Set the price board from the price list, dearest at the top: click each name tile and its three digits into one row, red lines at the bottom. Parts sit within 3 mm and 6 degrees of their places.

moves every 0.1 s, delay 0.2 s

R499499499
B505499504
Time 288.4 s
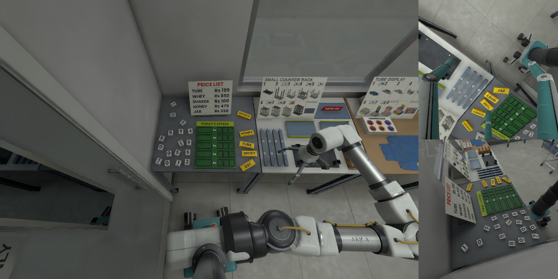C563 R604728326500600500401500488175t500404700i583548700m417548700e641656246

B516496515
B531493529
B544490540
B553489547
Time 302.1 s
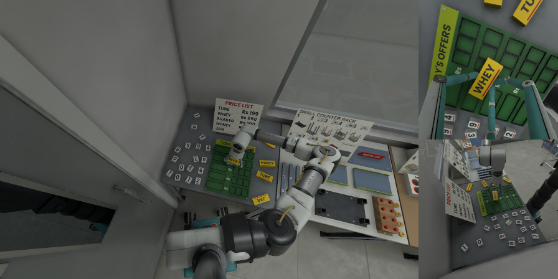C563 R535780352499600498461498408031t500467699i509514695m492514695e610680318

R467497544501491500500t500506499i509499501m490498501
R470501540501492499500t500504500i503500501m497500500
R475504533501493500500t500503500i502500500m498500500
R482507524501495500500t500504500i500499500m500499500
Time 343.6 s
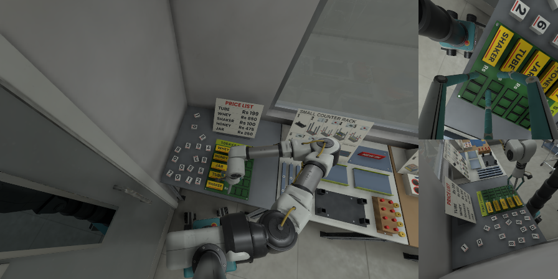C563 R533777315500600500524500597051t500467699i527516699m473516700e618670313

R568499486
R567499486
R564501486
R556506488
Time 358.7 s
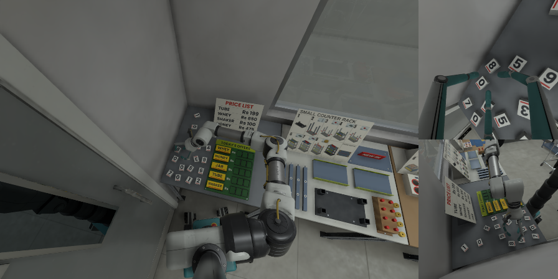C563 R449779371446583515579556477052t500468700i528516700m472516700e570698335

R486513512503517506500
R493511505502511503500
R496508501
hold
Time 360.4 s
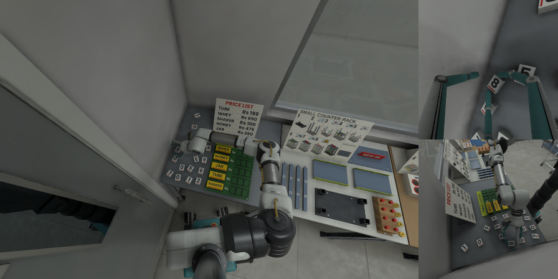C563 R443786378444577532567564462052t500468700i528516700m472516700e566705333

R500502499t500505499i493496499m507496499e501501499
R501500498t500521494i475485492m525485492e503500499
R501498498t500502500i498499500m502499500e503499500
R501495498i500503501m500503501
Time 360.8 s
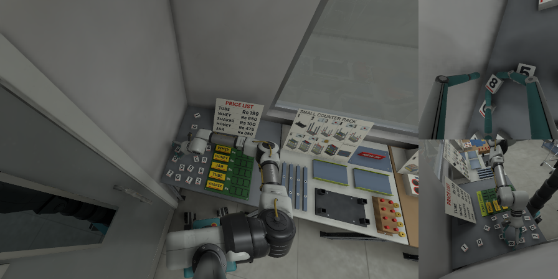C563 R443788377444577532567564462038t500476698i524511699m476511699e566705333

R500490499i500507501m500507501
R501483499t500497501
R508475498500499500500
R519470497500498500500i498500500
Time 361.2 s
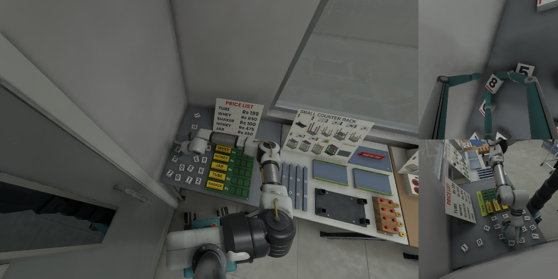C563 R444785377444577532567564462045t500473699i526515700m475515700e567704333

R536473496500496500500m502500500
R552480496500495500500i497499500e553480490
R564489495500495500500m503499500e560480484
R569494494500495501500m503499499
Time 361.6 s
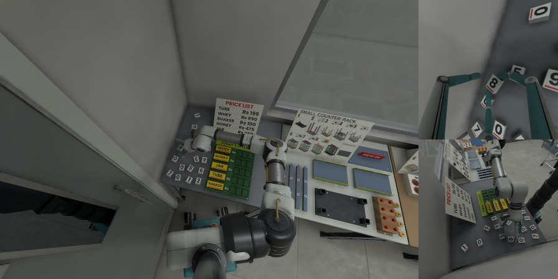C563 R456777377443577530568564465045t500472700i525515700m474516700e578699332

R571497494500494500500i497499499m503498499
R571498494500494500500m503498499
R571499494500494500500
R571499494500495500500i497499499
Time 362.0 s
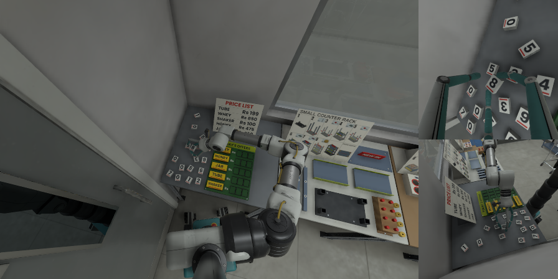C563 R475776375442577527570564468045t500472700i525515700m475514700e596694325

R571499494500495500500i497498499m504499499
R571499494500495500500
R571499494500494500500
R571499494500494500500i496499499m504499499
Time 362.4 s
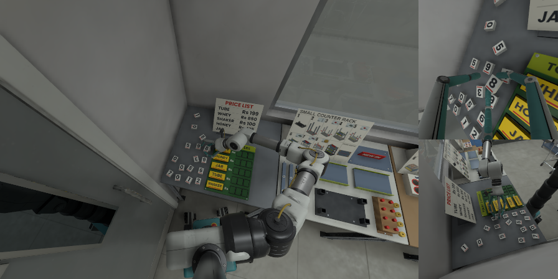C563 R497776374440577524572564472044t500472700i525514699m475514700e612690313

R571498495500494501500
R571498495500494501500
R570499495501495500500i496500500m505499499
R566499495501495500500e522489467
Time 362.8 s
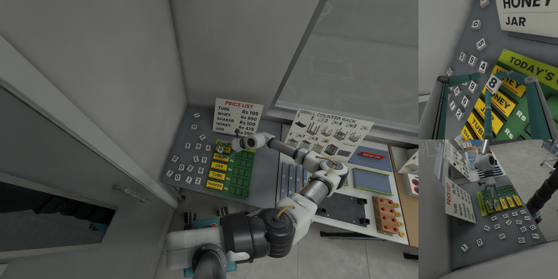C563 R520776372439577519573564476044t500472700i525513699m475514699e623688300

R558501495501495500500e517489474
R549504496500496500500i495500499
R535507497500497500500
R523509498500498500500
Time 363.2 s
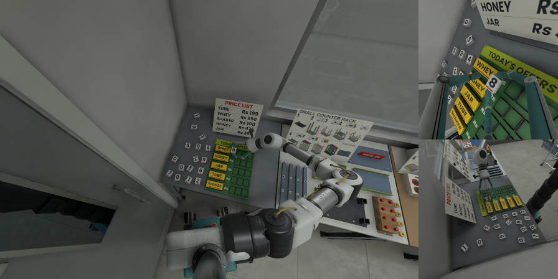C563 R539777371438577517574564480044t500472700i525514700m475514699e629684291

R511509498i495499499
R504506499
R500503499i494499499
hold
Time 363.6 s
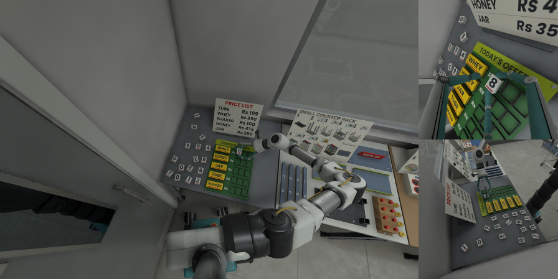C563 R545780371437576515574565482044t500472700i525514700m475514699e629685289

Rm505500500
hold
hold
Rm506499499
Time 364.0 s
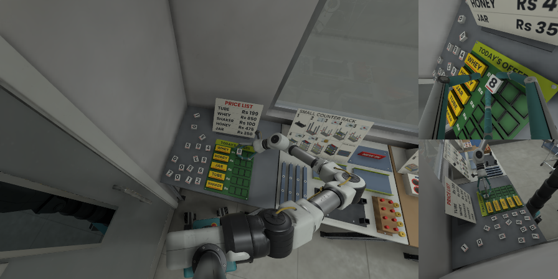C563 R545781371437576515574564482044t500472700i524514700m475514700e629685289

R499501498
R500505498
R500508498
R500510499i494499498m507499498
R500509499t500495500i499501499m502501499
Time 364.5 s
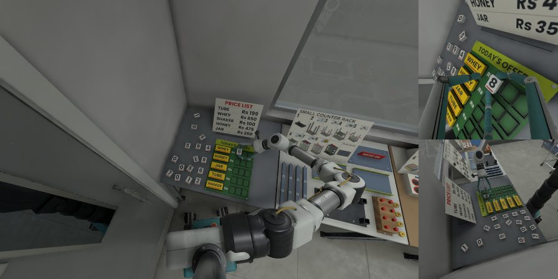C563 R545782370437576515574564482044t500472700i524514700m475514700e629686289

R499507499t500494500i501503499m500503499
R499503499i502503499m498503499
R499500499t500498500m498503499
R498493499499500496500i502502500m497502500
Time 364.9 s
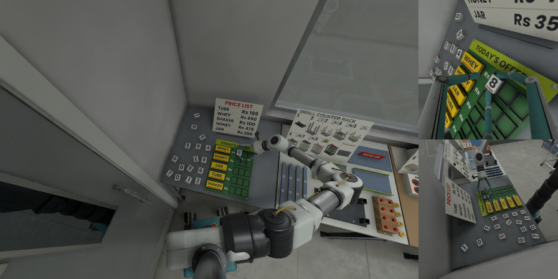C563 R545785370437576515574564482049t500467700i526516699m475516699e628687290

R495485499498500490500i503500501m497500501
R493481498496500484500
R491485495495500480500
R491492493495500478500
